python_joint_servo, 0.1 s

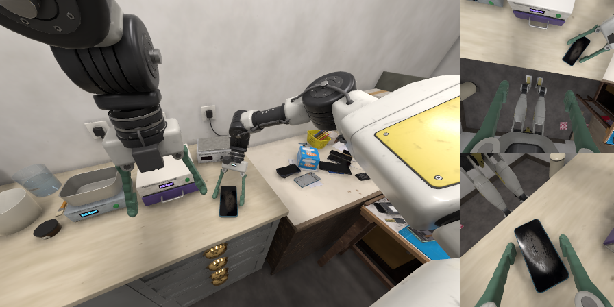R joints 127 19 -131 69 -52 60 -174, 558 -168 19, -49 41 -77, 64 77 0, 99. L joints 156 6 -94 105 -79 36 -168, 433 11 279, 0 0 -100, 0 -100 0, 124. Torso joints 445. Head -22 38. Camera 201 -32 549, 73 -30 -61, -37 -93 0
right.servo_j([2.212, 0.326, -2.288, 1.202, -0.902, 1.048, -3.031])
right.gripper.move(0.099)
left.servo_j([2.717, 0.097, -1.642, 1.834, -1.379, 0.624, -2.938])
left.gripper.move(0.124)
torso.move(0.445)
head.move(-0.383, 0.662)

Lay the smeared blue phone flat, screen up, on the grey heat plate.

right.servo_j([2.210, 0.325, -2.287, 1.203, -0.898, 1.041, -3.027])
right.gripper.move(0.090)
left.servo_j([2.717, 0.099, -1.643, 1.832, -1.379, 0.625, -2.942])
